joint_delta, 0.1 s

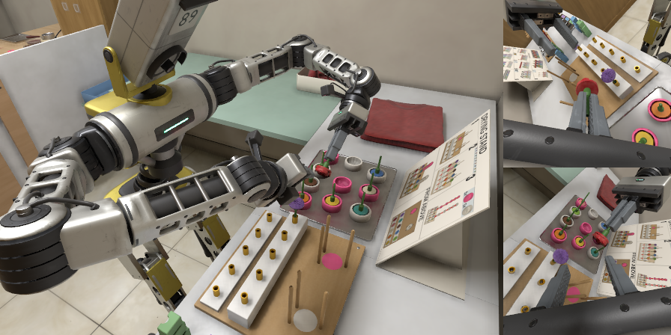R joints 108 35 -104 110 -51 32 -89, 398 61 1039, 1 81 -58, 57 48 67, 54. L joints 111 73 -109 104 -34 65 -127, 410 202 1030, 0 -81 -59, -56 49 -67, 5. Torso joints 368. Base. Camera 655 -426 1489, -49 63 -60, 81 59 -4

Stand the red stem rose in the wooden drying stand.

R416557572508540487415500 L456487529507586449459501 B500500500
